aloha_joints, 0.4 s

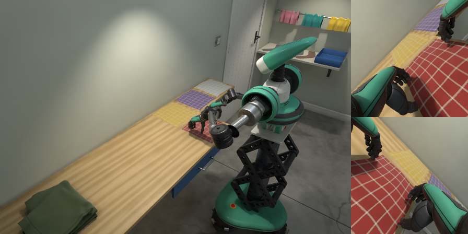R joints 29 19 -54 122 6 -93 47, 394 15 906, 0 0 -100, 98 21 0, 57, tips 15 11 124, 21 83 125, 4 83 125, -12 83 122, -28 85 109. L joints 34 79 -54 134 37 -55 54, 394 224 905, 0 0 -100, -98 20 0, 58, tips 15 -10 124, 21 -83 125, 4 -83 125, -12 -83 122, -28 -85 109. Torso joints 304. Base. Camera -337 1403 1924, 51 -65 -56, -78 -62 1
[0.587, 1.379, -0.939, 2.346, 0.644, -0.965, 0.943, 0.60, 0.015, -0.010, 0.124, 0.021, -0.083, 0.125, 0.004, -0.083, 0.125, -0.012, -0.083, 0.122, -0.028, -0.085, 0.109, 0.502, 0.340, -0.951, 2.122, 0.099, -1.627, 0.828, 0.59, 0.015, 0.011, 0.124, 0.021, 0.083, 0.125, 0.004, 0.083, 0.125, -0.012, 0.083, 0.122, -0.028, 0.085, 0.109, 0.304, 0.000, 0.000, 0.000]

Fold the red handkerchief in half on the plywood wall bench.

[0.546, 1.347, -0.967, 2.305, 0.566, -0.930, 0.963, 0.60, 0.015, -0.010, 0.124, 0.021, -0.082, 0.125, 0.004, -0.083, 0.125, -0.012, -0.084, 0.122, -0.028, -0.085, 0.109, 0.465, 0.360, -0.965, 2.088, 0.074, -1.551, 0.841, 0.60, 0.015, 0.011, 0.124, 0.021, 0.083, 0.125, 0.004, 0.083, 0.125, -0.012, 0.083, 0.122, -0.028, 0.086, 0.109, 0.304, 0.000, 0.000, 0.000]
